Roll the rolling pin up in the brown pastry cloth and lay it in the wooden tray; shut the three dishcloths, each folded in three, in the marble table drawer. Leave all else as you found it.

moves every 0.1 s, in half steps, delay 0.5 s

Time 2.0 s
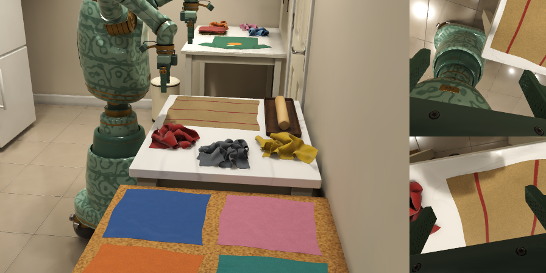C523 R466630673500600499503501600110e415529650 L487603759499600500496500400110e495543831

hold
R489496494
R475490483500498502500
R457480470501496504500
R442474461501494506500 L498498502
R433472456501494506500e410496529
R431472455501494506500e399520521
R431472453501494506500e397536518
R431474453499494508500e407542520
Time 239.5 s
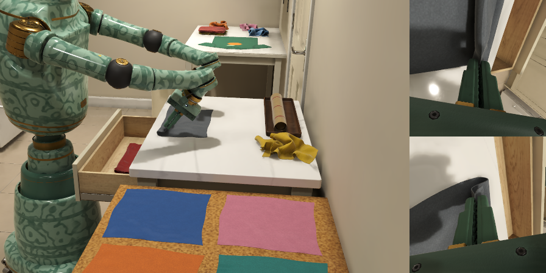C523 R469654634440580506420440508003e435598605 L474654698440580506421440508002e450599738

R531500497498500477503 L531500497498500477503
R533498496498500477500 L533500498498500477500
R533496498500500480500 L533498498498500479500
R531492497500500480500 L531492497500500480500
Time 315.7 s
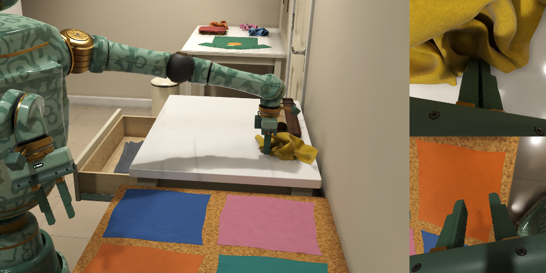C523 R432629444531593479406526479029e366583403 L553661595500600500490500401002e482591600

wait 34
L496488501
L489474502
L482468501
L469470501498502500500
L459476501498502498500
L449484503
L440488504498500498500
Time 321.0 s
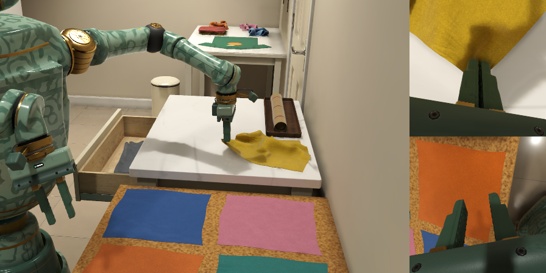C523 R432629444531593479406526479029e366583403 L519652598505600500481500402002e459576636

L449500522500514500500
L453500526500518500500
L454500530502520500500
L455500535502520500500
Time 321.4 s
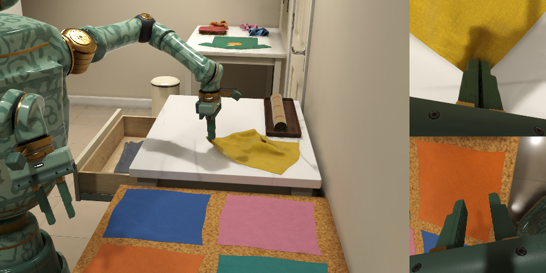C523 R432629444531593479406526479029e366583403 L507651601506600499473501404002e451569642

L457500539502518500500
L461500540502518500500
L467500537500516502500e460490509
L474500530500512502500
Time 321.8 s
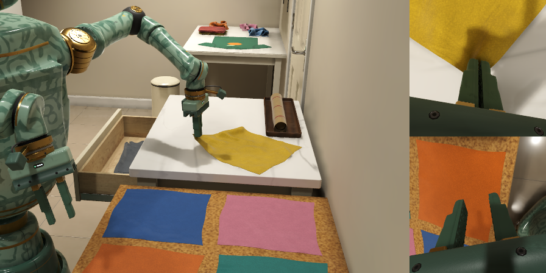C523 R432629444531593479406526479029e366583403 L496651606507600499461501408002e442564647

L484498522502508500500
L492498513
L497500506500502500500
hold
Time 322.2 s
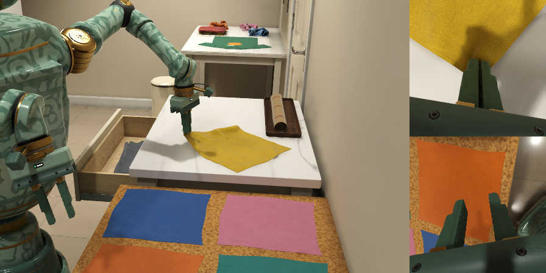C523 R432629444531593479406526479029e366583403 L487651615507600499449503414002e432558649

hold
hold
L494498513500506500500
L489498529502512500500
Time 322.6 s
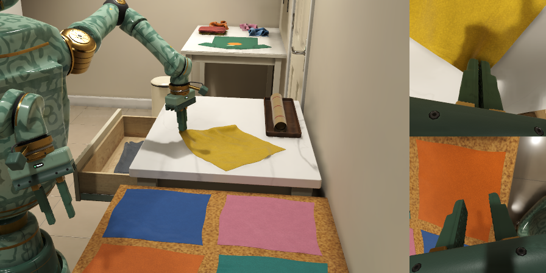C523 R432629444531593479406526479029e366583403 L484651619507600499444503417002e427557650

L484498544502518500500
L480500555502522500500
L481500560502524498500e458502507
L484498558502526498500
L487498561502524500500
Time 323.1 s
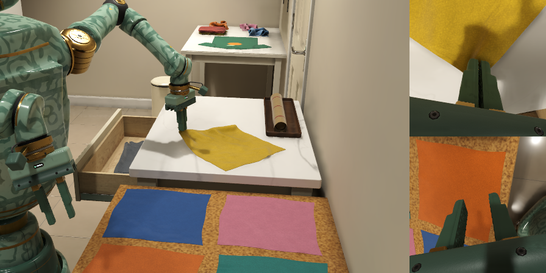C523 R432629444531593479406526479029e366583403 L483651620506600499442503418002e426557650

L489500561502522500500
L494500560502522500500
L494500560502522500500
L493500562502522500500e481520505
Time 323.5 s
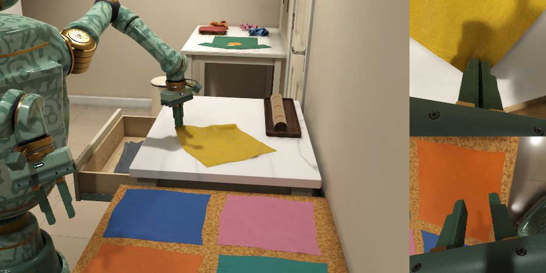C523 R432629444531593479406526479029e366583403 L480651631507600499430504429002e419556651

L495502562502520500500
L497502562502520500500
L499500561502520500500
L499500561502518498500
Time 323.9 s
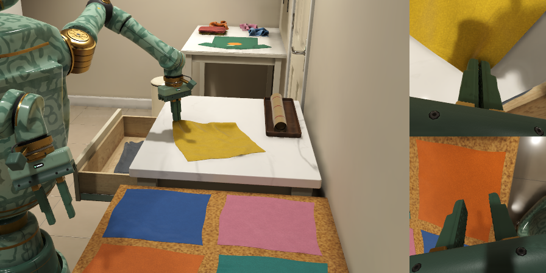C523 R432629444531593479406526479029e366583403 L478651645507600499419505442002e413557652

L499502561502518498500
L501500561502516500500
L503500562502514500500
L505502562502514500500
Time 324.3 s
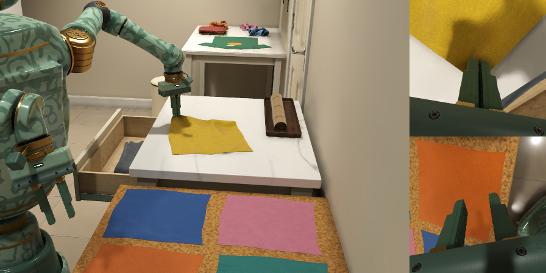C523 R432629444531593479406526479029e366583403 L477651659507600499410506456002e410561653

L506500560502514500500
L507500554502514500500
L506500548502512498500
L504500537502508498500
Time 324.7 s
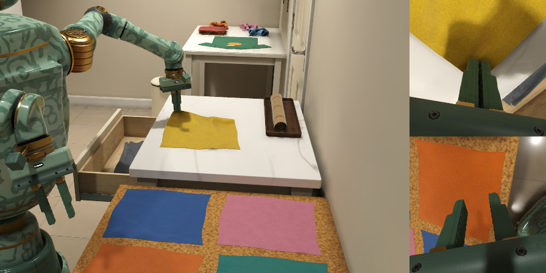C523 R432629444531593479406526479029e366583403 L478652672507600499405506469002e411566654

L503500527502506500500
hold
L499500504
hold
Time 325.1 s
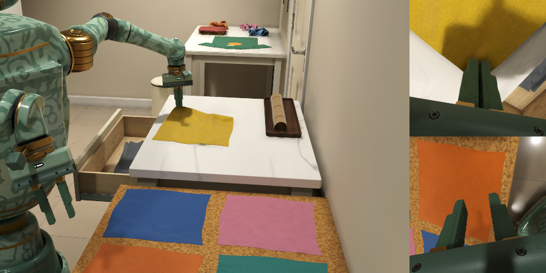C523 R432629444531593479406526479029e366583403 L479652685506600499402506479002e416571654

hold
hold
hold
L502498498
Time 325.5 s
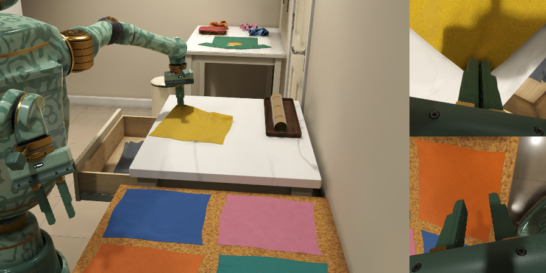C523 R432629444531593479406526479029e366583403 L480652691507600499401506484002e419574654

L505498495 B498501501
L508500489 B496502502
L508500487498502500500 B495503503
L513500482 B494503503
L516500478500502500500 B493504504
